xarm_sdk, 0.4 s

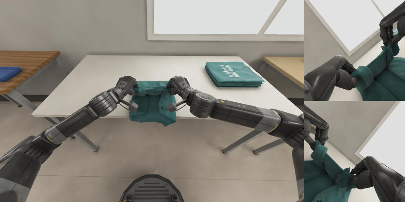R 549 -95 938, 58 20 -79, 74 26 62, 1, tips 14 36 125, 23 52 126, 1 52 127, -13 48 122, -28 49 109. L 552 83 935, 57 -22 -79, -74 28 -61, 0, tips 15 -34 124, 22 -49 125, 3 -49 126, -13 -47 121, -28 -48 109. Base. Head 0 42. Camera 129 0 1309, 67 0 -75, 0 -100 0
right.set_servo_cartesian([548.7, -95.0, 937.5, 141.9, -0.1, 109.1])
right.set_gripper_position(6)
right.move_thumb(14.4, 36.4, 124.8)
right.move_index(22.6, 52.3, 126.2)
right.move_middle(1.0, 51.9, 126.7)
right.move_ring(-12.5, 47.6, 122.2)
right.move_little(-27.9, 49.0, 109.2)
left.set_servo_cartesian([552.2, 83.1, 935.0, -142.2, -0.3, -110.7])
left.set_gripper_position(0)
left.move_thumb(15.3, -33.9, 124.0)
left.move_index(21.5, -49.1, 125.3)
left.move_middle(2.6, -48.6, 125.9)
left.move_ring(-12.7, -46.6, 121.2)
left.move_little(-27.6, -48.5, 109.2)
base.move(0.0, 0.0, 0.0)
head.move(-0.1, 42.1)

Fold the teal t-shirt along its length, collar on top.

right.set_servo_cartesian([518.1, -94.3, 906.1, 139.1, -0.2, 109.0])
right.set_gripper_position(3)
right.move_thumb(19.0, 72.0, 107.6)
right.move_index(18.5, 30.9, 115.9)
right.move_middle(5.2, 39.6, 120.4)
right.move_ring(-12.4, 47.1, 122.0)
right.move_little(-27.8, 49.0, 109.2)
left.set_servo_cartesian([522.0, 83.6, 905.0, -139.4, -0.2, -110.7])
left.move_thumb(18.9, -67.6, 108.4)
left.move_index(18.4, -29.0, 115.9)
left.move_middle(5.0, -37.8, 119.9)
left.move_ring(-12.7, -46.5, 121.2)
left.move_little(-27.5, -48.4, 109.2)
base.move(-0.1, 0.0, 0.0)
